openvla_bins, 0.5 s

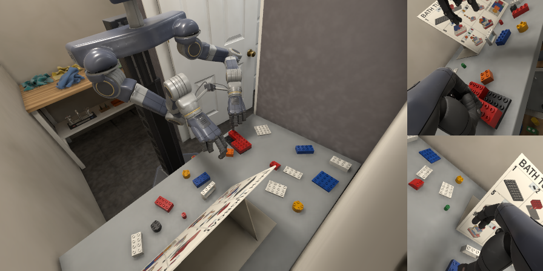R 33 44 671, 13 73 67, 66 45 -61, 72, tips 15 3 125, 24 90 125, 6 90 125, -10 40 66, -21 40 60. L 137 -39 893, 11 88 46, 8 -47 88, 0, tips 23 -46 82, 17 -50 125, 6 -43 77, -10 -40 67, -23 -38 63. Base. Camera 651, -13 -73 -67

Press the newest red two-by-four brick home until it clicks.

128 128 128 128 128 128 192 128 128 128 128 128 128 128 128 128 128 128 128 128 128 128 136 141 126 127 129 127 0 128 128 128 128 129 128 128 128 128 128 128 128 128 128 126 128 128 128
